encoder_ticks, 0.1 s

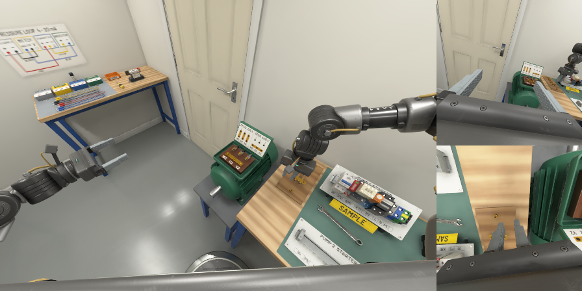R joints 103 45 -123 118 -64 -3 17, 446 -319 108, 0 1 -100, 61 79 1, 21. L joints -9 50 20 120 -41 14 -119, 490 348 263, 71 -71 -7, -70 -71 5, 110. Torso joints 813. Camera 129 -3 658, 68 -3 -74, -4 -100 0
3217,2561,646,3393,1318,2011,2245,21,1943,2615,2279,3413,1580,2202,691,110,813

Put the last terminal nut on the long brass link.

3198,2617,631,3410,1321,1975,2038,21,1944,2616,2278,3411,1580,2202,691,110,813
